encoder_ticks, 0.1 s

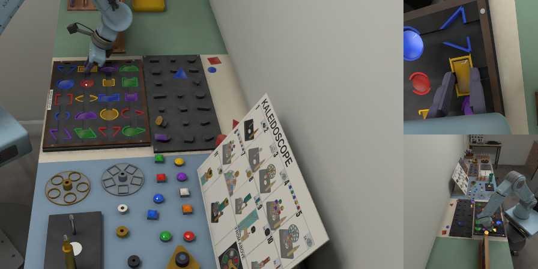R joints 8 39 3 111 -4 68 1, 462 13 823, -41 29 -87, 58 81 0, 26. Torso joints 443. Base. Camera -188 -1061 1672, 56 48 -68, 71 -70 8
2135,2487,2088,3305,2007,2822,2065,26,443,0,0,2048

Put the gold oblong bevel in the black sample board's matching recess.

2135,2474,2088,3302,1999,2841,2063,37,443,0,0,2048
